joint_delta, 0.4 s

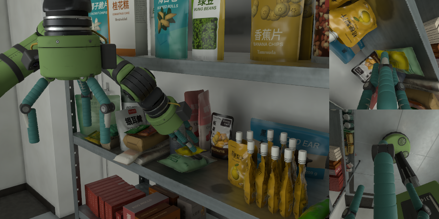R joints 128 13 -94 84 -54 98 -107, 413 2 237, 0 0 -100, 0 -100 0, 102. L joints -42 137 31 103 73 -60 6, 588 376 104, 52 41 -75, -58 -47 -66, 21. Torso joints 821. Camera 572 -458 379, -6 98 -21, 100 6 -1

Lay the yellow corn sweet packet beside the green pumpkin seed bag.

R501500501501501500501500 L342544559391449555504499
